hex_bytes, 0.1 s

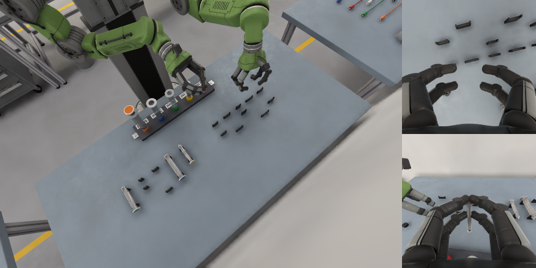R -36 514 378, 66 38 -65, -71 2 -71, 0, tips 18 -6 146, 18 7 146, -18 10 147, -18 -10 147. L 154 606 447, 10 96 -26, -92 0 -39, 41, tips 18 29 131, 18 -28 131, -18 -28 131, -18 29 131. Base. Camera 675, -7 93 37, 100 7 0

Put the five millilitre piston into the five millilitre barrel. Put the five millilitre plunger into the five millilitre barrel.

7E876377C8158C17F2FFF80080080080080080080080080080080080076973A8227F57B17FEACB800800800800800800800800800800800800800800800
